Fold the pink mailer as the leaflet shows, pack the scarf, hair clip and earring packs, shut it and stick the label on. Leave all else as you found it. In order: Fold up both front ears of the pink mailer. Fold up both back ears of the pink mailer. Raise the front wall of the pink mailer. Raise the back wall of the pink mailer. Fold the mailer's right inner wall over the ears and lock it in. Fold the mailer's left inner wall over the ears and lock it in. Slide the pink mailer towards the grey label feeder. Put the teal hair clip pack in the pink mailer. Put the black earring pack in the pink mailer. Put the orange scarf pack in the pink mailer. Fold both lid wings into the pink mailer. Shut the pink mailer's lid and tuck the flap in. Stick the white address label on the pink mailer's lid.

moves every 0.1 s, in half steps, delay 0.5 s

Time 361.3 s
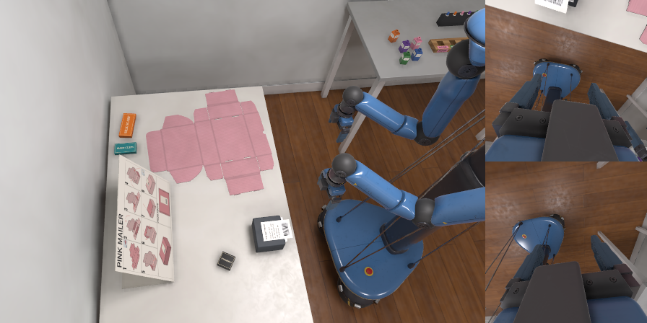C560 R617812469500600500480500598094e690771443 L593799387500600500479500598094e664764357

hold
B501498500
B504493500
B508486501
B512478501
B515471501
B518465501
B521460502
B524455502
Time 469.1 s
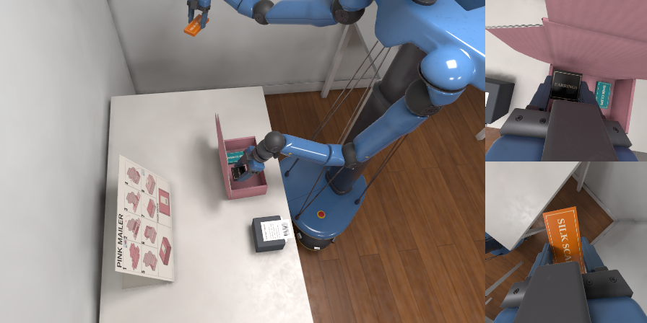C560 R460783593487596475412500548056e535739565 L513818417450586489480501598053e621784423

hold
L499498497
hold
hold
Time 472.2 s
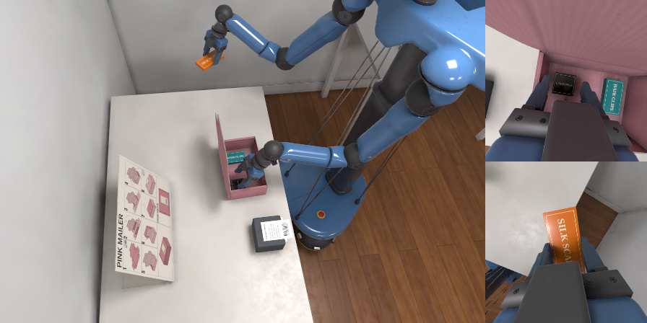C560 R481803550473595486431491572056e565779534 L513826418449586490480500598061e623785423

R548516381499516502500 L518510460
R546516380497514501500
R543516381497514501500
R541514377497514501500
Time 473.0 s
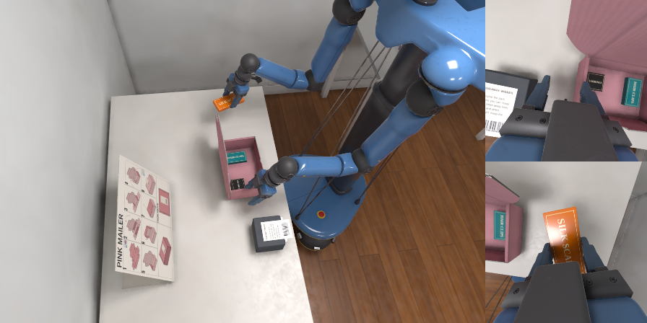C560 R503811497467594495452488587056e594788519 L524821395449586490480500598061e630786419

R524516371494516495500 L500500500
R518522374490520493500
R508532380488524489500
R501528411488520492500
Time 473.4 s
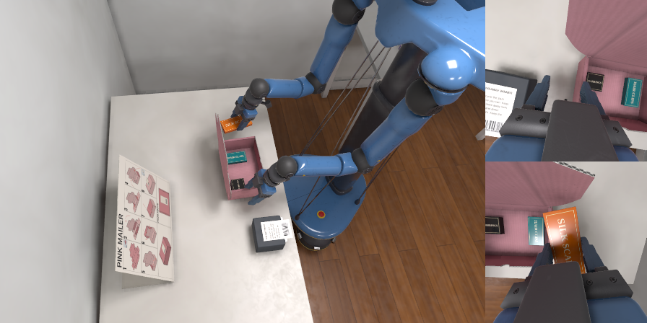C560 R512814469467594497462489592056e592787514 L524821395449586490480500598061e630786419

R498512456493510496500
hold
hold
hold
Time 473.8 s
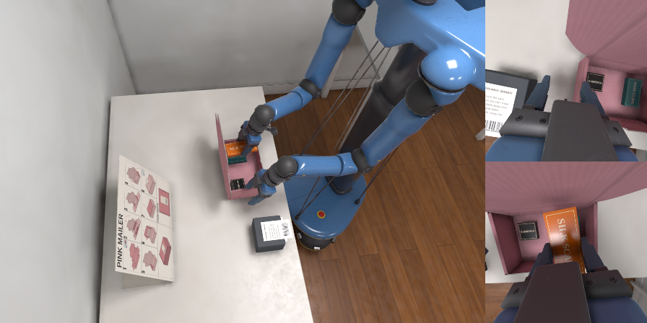C560 R516819442471596496476497597056e584784501 L523821395449586490480500598061e630786419

hold
hold
L501502498
R499498502
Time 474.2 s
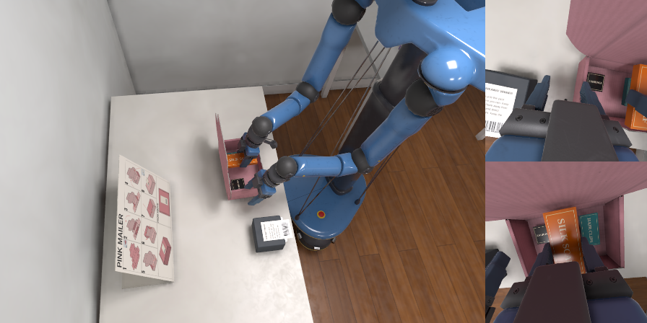C560 R516821436473596494481500598056e583783498 L523821395449586490480500598061e630786419

R499498502
hold
hold
R503526499
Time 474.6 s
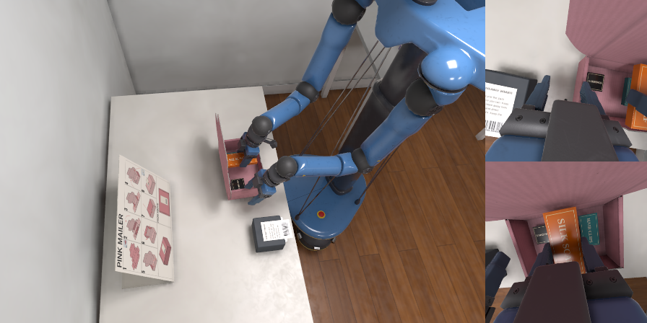C560 R515821436473596494480500598056e583783498 L524822395449586490480500598061e630786419

R504552497
R503566499
R502570501
R502570501
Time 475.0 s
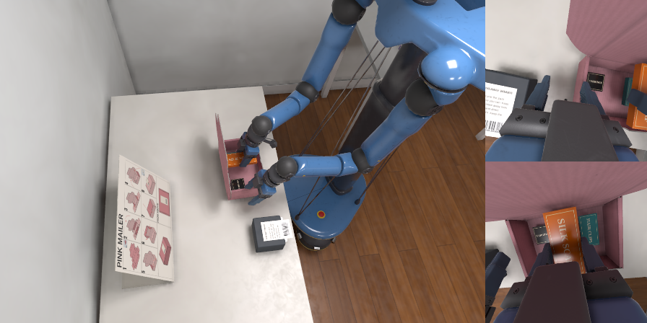C560 R515821436473596494480500598056e583783498 L524822395449586490480500598061e630786419

R500566500
R500550500
R502528501
R502512501
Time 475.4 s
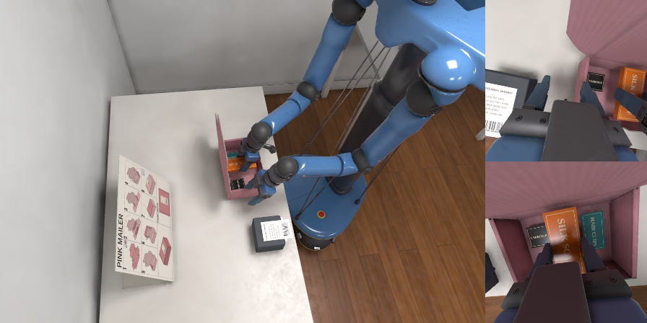C560 R516835436473596495481500598056e584783499 L524822395449586490480500598061e630786419

hold
hold
R500500500500500500510 L527500473506488485475
R500498500500500500508 L552500448509476469500
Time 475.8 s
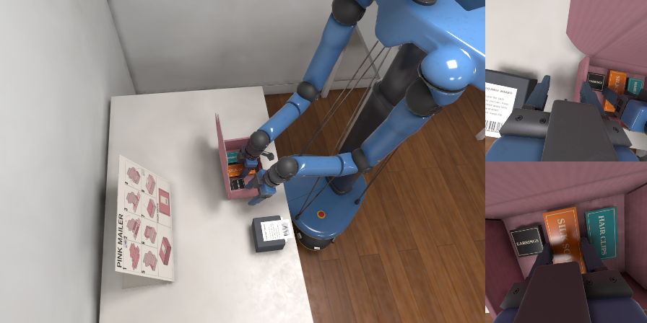C560 R516846436473596495481500598056e584783499 L524822395449586490480500598061e630786419

R500490500 L561500439511472465500
R500474500 L557500442510472467500
R500446500 L536500465507482479500
R500420500 L512498490
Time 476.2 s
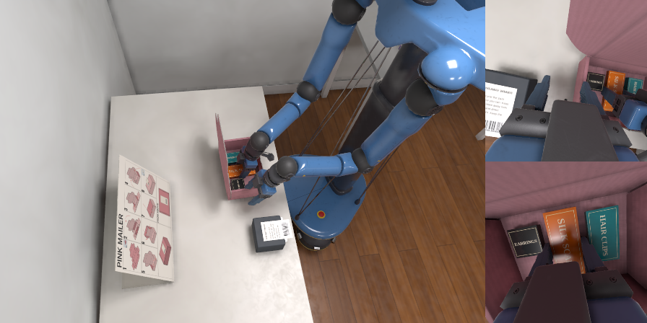C560 R516847436473596494480500598056e584783499 L526822392454588489477500597061e629786418

R500404500
R498404504501498498500
R488428519501488498500
R474458534501476498500
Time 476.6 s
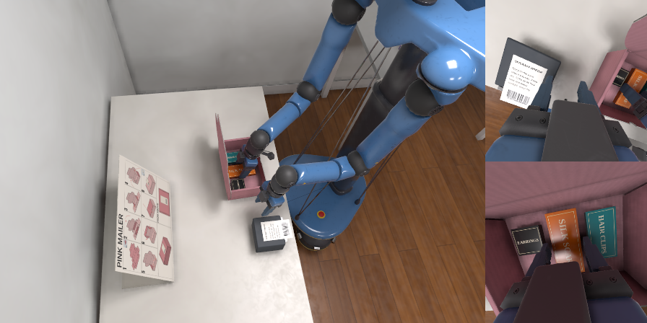C560 R516840436473596494481500598064e584784500 L537822381476597490459500591037e624785414

R464492549502472496500
R461516554501474498500
R475518536500484500500
R492506512500494500500
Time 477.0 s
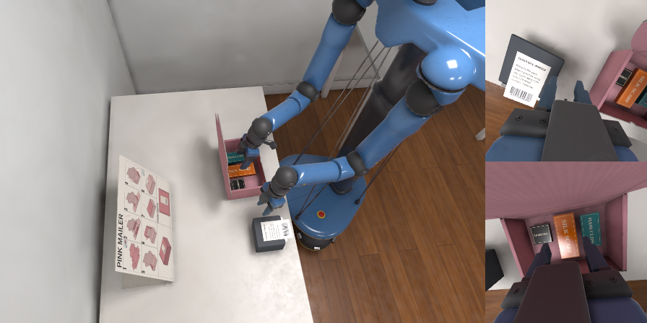C560 R515821438473596493476500597064e583783499 L537822381477597490459500591036e624785414

hold
hold
hold
hold
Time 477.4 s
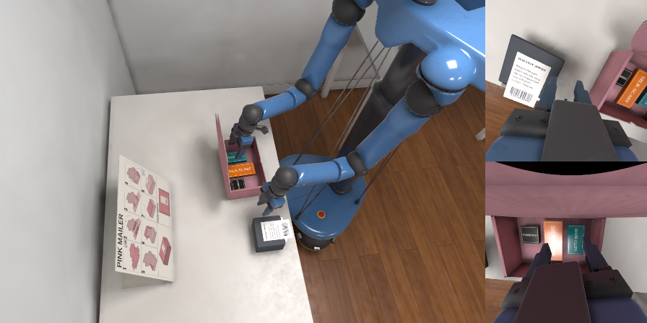C560 R508822447476597489459501591064e581784503 L537822381477597490459500591036e624785414

hold
hold
R502500501
hold
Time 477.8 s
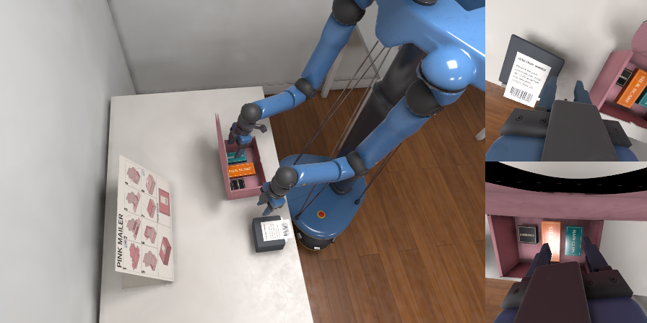C560 R508822447476597489459500591064e581784503 L537822381477597490459500591036e624785414

hold
hold
B499501495
B497504481
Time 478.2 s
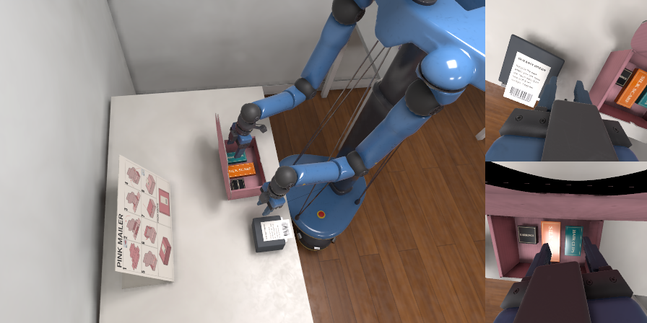C560 R508822447476597489459500591064e581784503 L537822381477597490459500591036e624785414

B495509463
B493512450
B492514445
B493513448
B494510459
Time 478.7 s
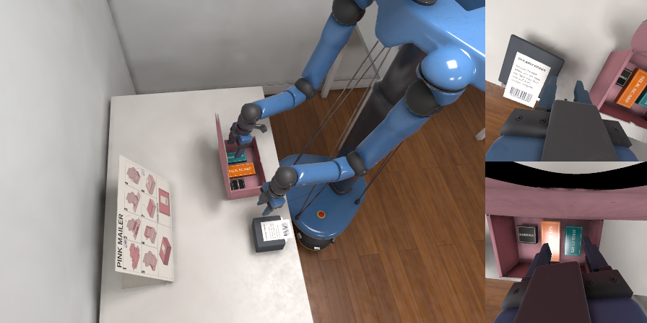C560 R508822449476597489460500592064e583784505 L536822382477597490460500592036e623785414

B497505477
hold
hold
hold
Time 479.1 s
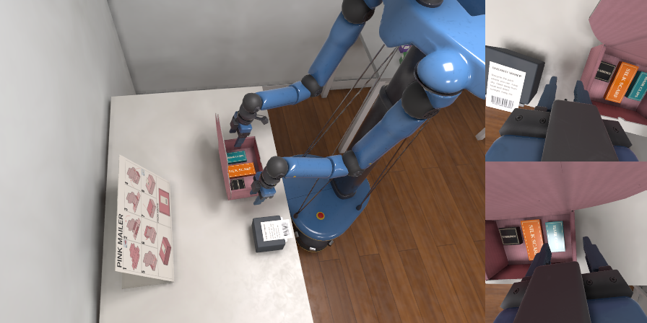C560 R509822466475597493474500597064e592784510 L528822396475597493475500597036e618785414

hold
hold
R478482511497466501472 L487482477501534503500
R455468526495432504500 L470468453504568505500
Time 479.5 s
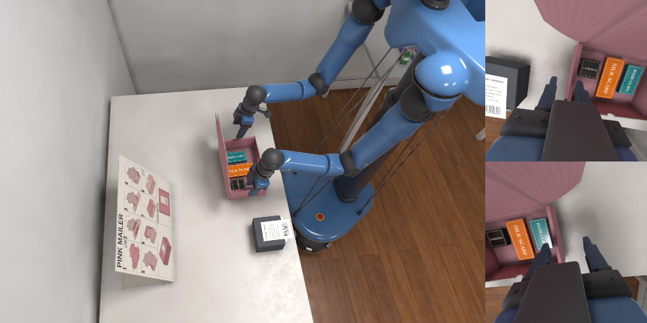C560 R511822473474597494480500598064e595784511 L525822402475597495481500598036e616785415

R444464534495424504500 L462464442504576505500
R441462535495424504500 L461462440504576506500
R443460536494424504500 L464460439504576506500
R448460536495422504500 L468460441504576506500
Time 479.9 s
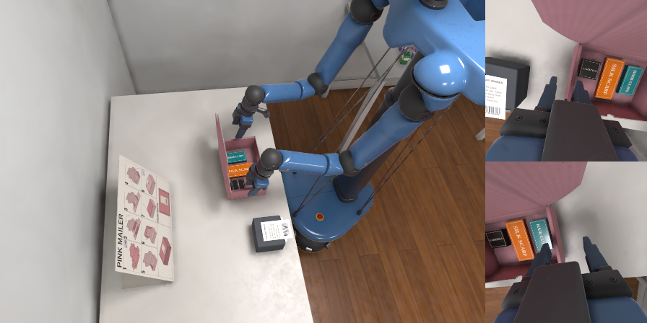C560 R510821473475597493476501597064e593783511 L524821401475597496484500599036e615784414

R451462533495420504500 L469462446504578506500
R459466526495422504500 L472466454504578506500
R473476513495434504500 L482476475502568505500
R488486501496448503500 L490486493500554504500
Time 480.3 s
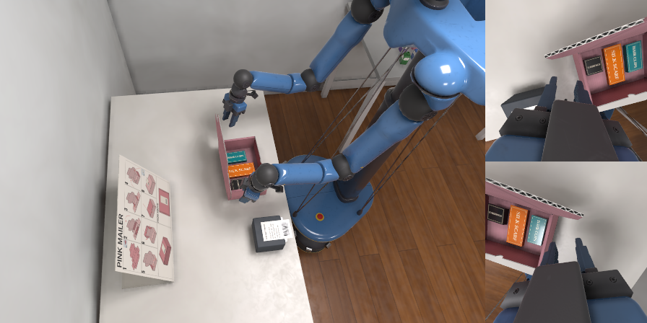C560 R498813480481595476427503568036e581779515 L516813388473595515541497591036e602778403

R496490495498454504500 L493490501502546505500
R497490496498458504500 L495490502503542504500
R499494497499474502500 L500494500501526503500
L500498500
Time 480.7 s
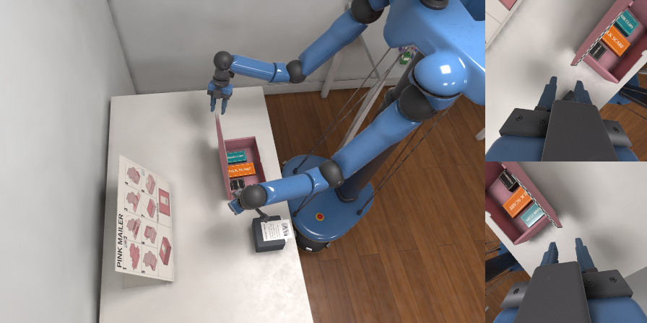C560 R488805487496593465401502515036e565770517 L509805377483593531585498553036e589767392

hold
R502500501500500500500
hold
R501500498 L500500504
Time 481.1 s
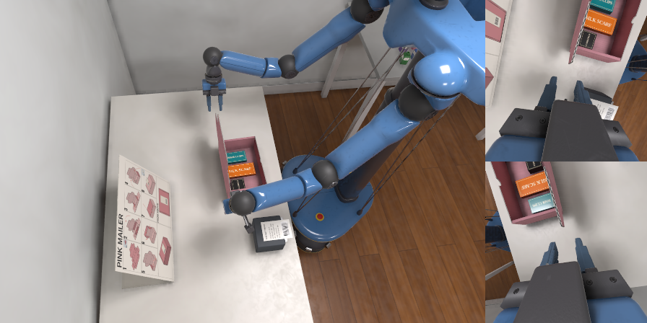C560 R486803486507593463402500482036e560765517 L508803377492593537598500521036e583762390

R502500479 L493500521
R504502457 L488500541
R506500449 L487500552
R509500448 L488500554
R511498447 L490500555
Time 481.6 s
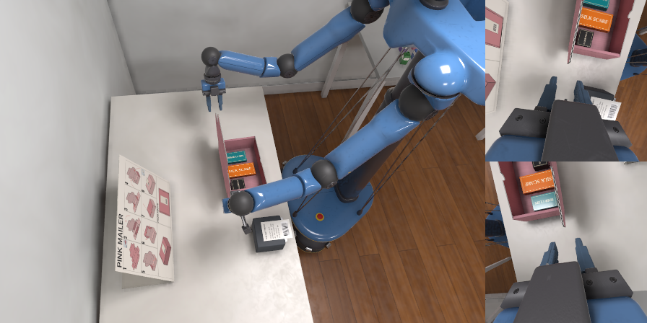C560 R486803486507593463402500480036e560765517 L508803377492593537598500520036e584762390

R511498452 L491500552
R507500472 L494498533
hold
R500500500
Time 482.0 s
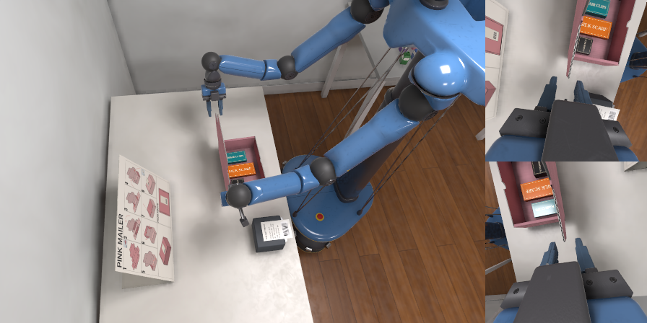C560 R487804477507593464402500480036e560765512 L505804386492593537598500520036e583764395

hold
R500498500500500500464 L501500498501500498464
hold
hold
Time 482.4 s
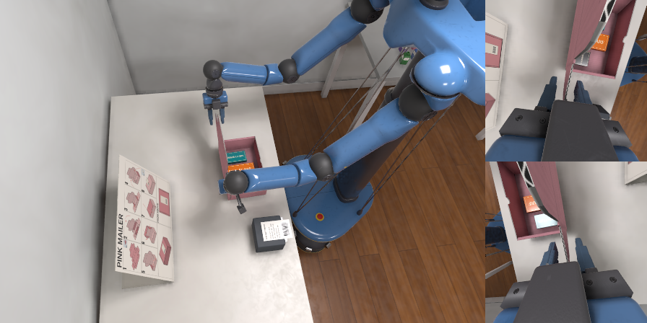C560 R489804469507593464402500480036e561765509 L504803395492593537598501520036e583765399

hold
hold
hold
hold
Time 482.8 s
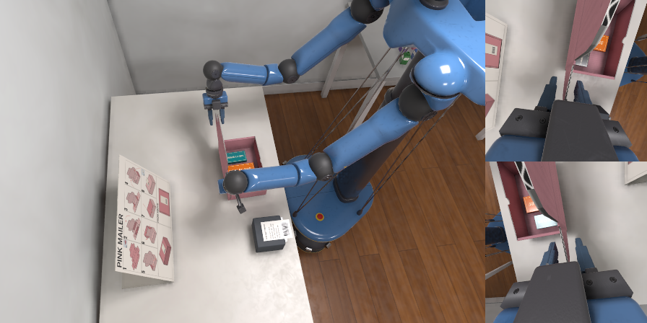C560 R489804469507593464402500480036e561765509 L504804395493593537598500520030e582764398

hold
hold
hold
R502500501500504500500 L502498501499498502500
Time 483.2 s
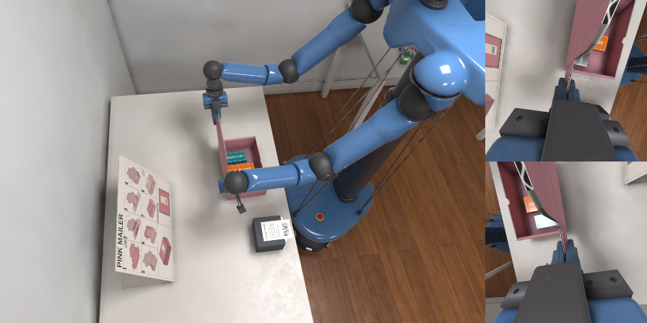C560 R489804469507593464402500480006e561765509 L504804395493593537598500520007e582764398

R508500502499522502500 L507498504499478502500
R515500501499542502500 L515500506499458502500
R521500499499550502500 L520500508499450502500
R521500499498552504500 L520500510499448502500
R521500498498552504500 L517500511501448503500
R521502495496552503500 L515502510500448504500
R519502494496550503500 L514502512500448504500
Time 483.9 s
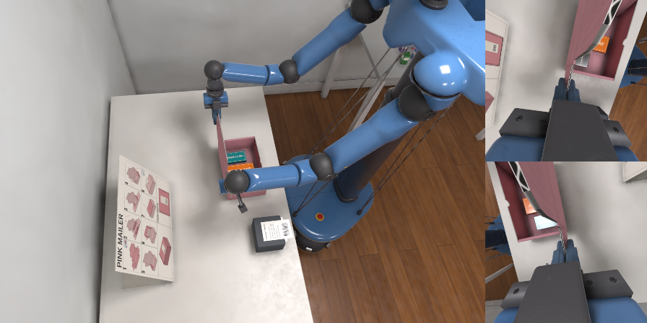C560 R490804469502593463400499492006e566769510 L505804395488593536595500531007e587768400

R518502491496550503500 L515502514501448503500
R518502491495552504500 L514502516503450504500
R519502489495552504500 L514502516502450505500
R517502489495550504500 L511502517502450505500
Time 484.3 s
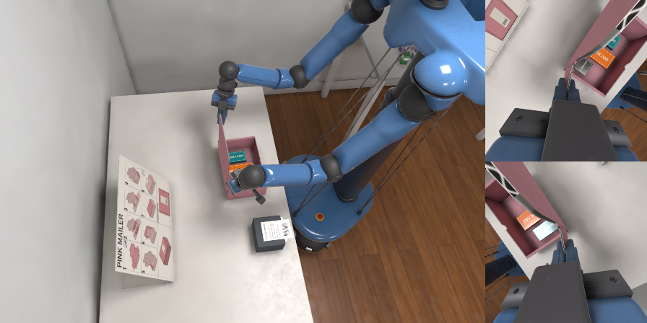C560 R494804469485592464405497531006e577776511 L509804397473592528576503565007e598776405

R517504489495550506500 L511502517504450506500
R516504486492552507500 L511504519504446509500
R517506484491556509500 L510504521505444512500
R517506484488558510500 L510504521507444513500
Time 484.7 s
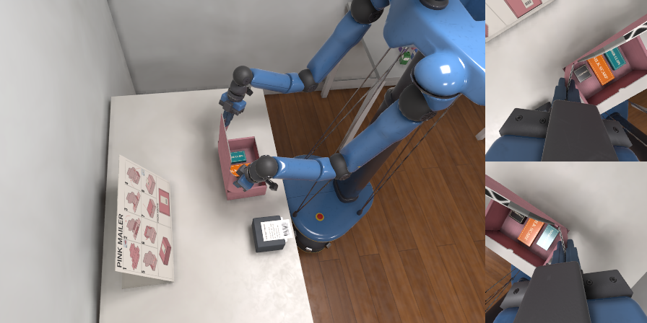C560 R498804467469591471425496566006e587781511 L512804400460590515544504590007e608782410

R519508485487552511500 L511506519508448515500
R520510492489536517500 L514510516503462520500
R523514498490520524500 L519514512501480525500
R528522503489508535500 L528522507496492534500
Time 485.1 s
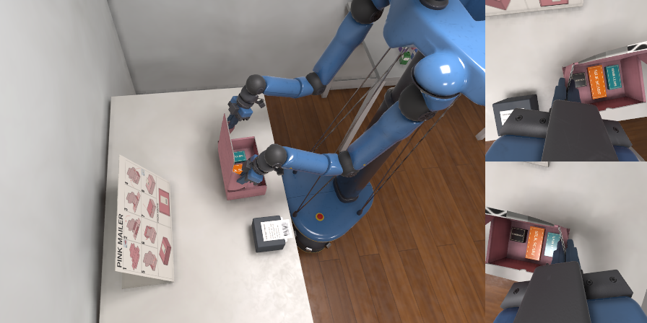C560 R502805465455588482457497590006e595784510 L514805404451587499504503600007e617785415

R533530506491502545500 L535528507491498543500
R532534508491500547500 L535532507491500547500
R528534507491500545500 L529532506492500546500
R521534507491500540500 L521532502493500539500
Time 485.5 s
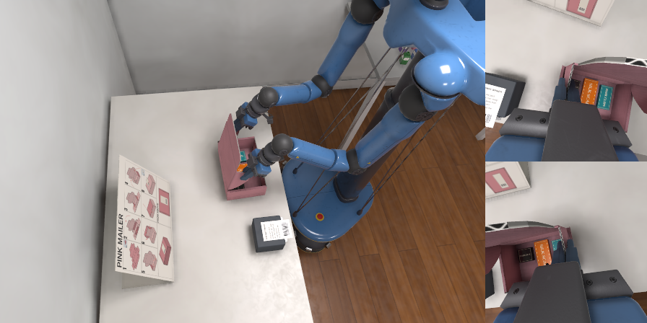C560 R506807462441580492490502599006e604786512 L517807408442580484470498596007e628787418

R515534506492500534500 L513532500493500535500
R512532504493500530500 L511528501493500530500
R508526502494500524500 L509522500497500523500
R505520503494500520500 L506518501497498519500
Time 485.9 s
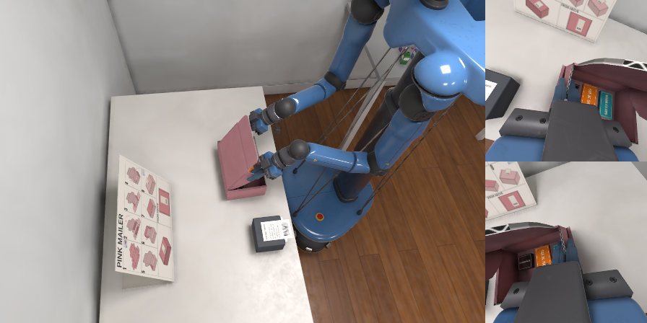C560 R513813463418556489491506599006e621788525 L524813409419555479470493595007e652787417

R505518503495500518500 L506518501498498517500
R505518503495502518500 L506518501498500517500
R504516502496500516500 L504514502497500514500
R502510501497500510500 L501508503500500509500
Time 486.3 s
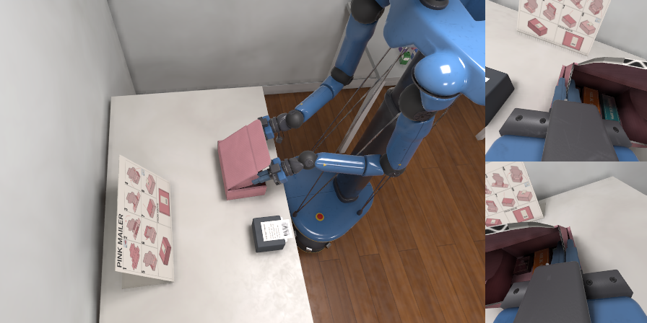C560 R516819464406532486488509599006e626788530 L527819410408532477473491596007e660786416

hold
L500500500
hold
L500500500498500499510
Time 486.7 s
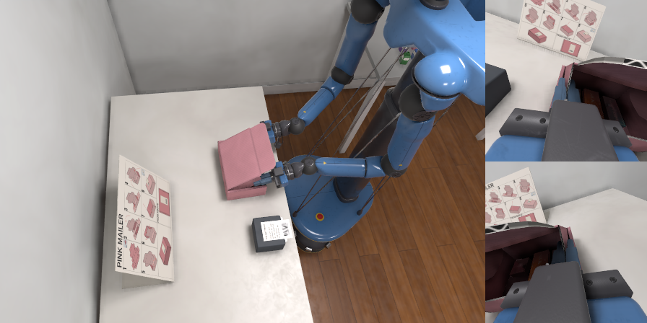C560 R517823464403518485487510599006e625788530 L528823410405518476474490596007e659786416

L500500500500500500508
hold
hold
hold
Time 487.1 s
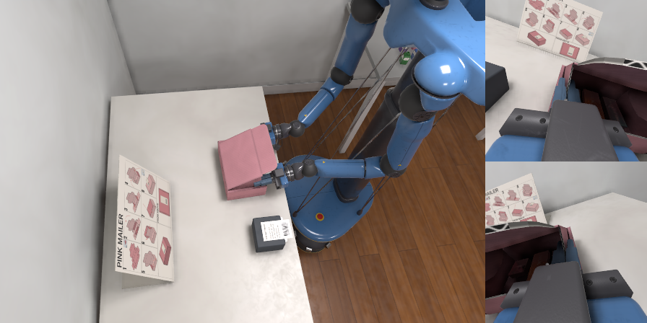C560 R518824464402516485486510599006e625788529 L528824410404516476474489596007e659786416

hold
L504498502
L518496505
L535494507
